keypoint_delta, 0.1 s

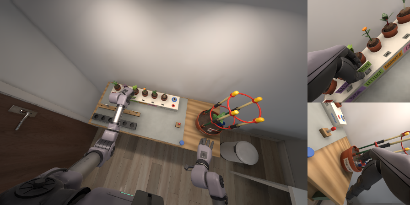R 333 753 -14, 55 83 11, 12 -21 97, 96, tips 15 -12 123, 26 105 124, 5 106 125, -16 106 122, -40 102 103. L -196 814 413, 4 99 11, -41 12 -90, 15, tips 15 -32 124, 22 -62 125, 5 -62 125, -11 -40 63, -27 -38 57. Base. Camera 924, 0 92 40, 100 0 0

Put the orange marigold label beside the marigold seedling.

R500500500 L500498500502499504498501496t500500500i500500500m500500500r500500503l500500502 B500500500
